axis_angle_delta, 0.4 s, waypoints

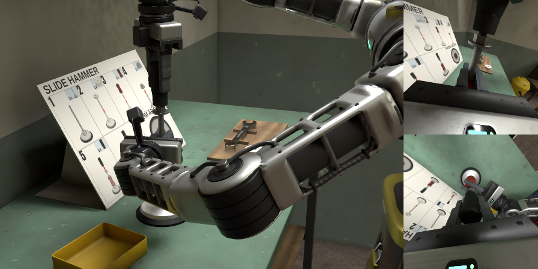R 498 -2 285, 0 0 -100, -71 70 0, 36. L 499 -22 168, 7 -100 -3, -100 -7 0, 12. Base. Camera 176 963 546, 22 -91 -34, -97 -24 -1

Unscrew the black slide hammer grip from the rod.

right position: 0.0 0.0 0.2; gripper: 4.7
left position: 0.0 0.0 -1.2; rotation: 0.84 0.38 0.39 0.5; gripper: 0.0
base: 0.0 0.0 0.0
